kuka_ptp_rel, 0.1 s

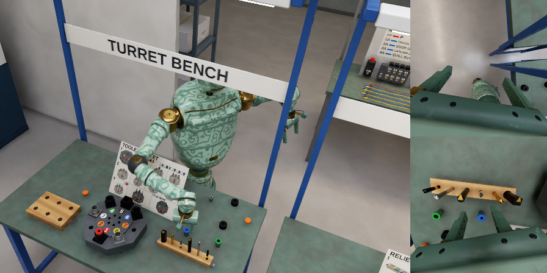R joints 79 56 -81 86 114 -103 95, 502 -374 147, 0 -1 -100, -56 -83 1, 51. L joints 73 86 -45 139 133 -125 111, 338 367 330, 31 11 -94, 30 -95 -1, 110. Torso joints 402. Base. Camera 1364 -877 1511, -65 43 -63, 50 86 7

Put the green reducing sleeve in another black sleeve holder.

R: PTP_REL {A1 0.26, A2 -3.71, A3 -0.37, A4 -2.15, A5 -0.41, A6 -0.05, A7 1.59}
